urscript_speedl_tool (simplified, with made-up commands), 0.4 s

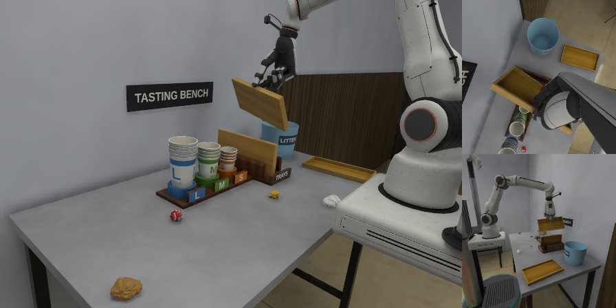R 106 120 1180, -65 66 -37, 51 75 42, 1, tips 21 58 175, 34 79 178, 8 81 177, -14 61 79, -31 59 72. Base. Camera 1271, 2 31 95, 100 -7 0

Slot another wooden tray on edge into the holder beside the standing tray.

speedl(in_tool([0.068, 0.127, -0.022, 0.66, -0.26, -0.19]), a=5)
rq_move(255)
set_thumb([0.000, 0.000, 0.000])
set_index([0.000, 0.000, 0.000])
set_middle([0.000, 0.000, 0.000])
set_ring([0.000, 0.000, 0.000])
set_little([0.000, 0.000, 0.000])
set_base([0.000, 0.000, 0.000])
